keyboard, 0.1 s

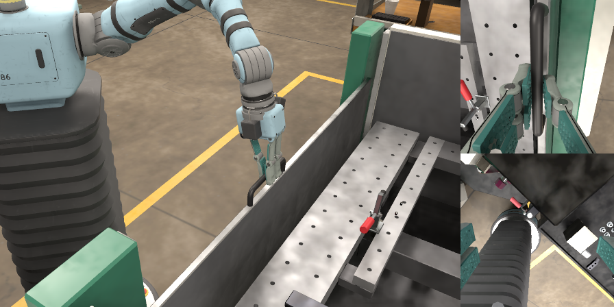R -599 470 496, 0 100 0, -98 0 -21, 120. L 82 568 759, 16 98 -11, -82 20 54, 11. Camera 1746, 0 57 82, 100 -1 0

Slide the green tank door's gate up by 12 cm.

L> a1 f1 x11
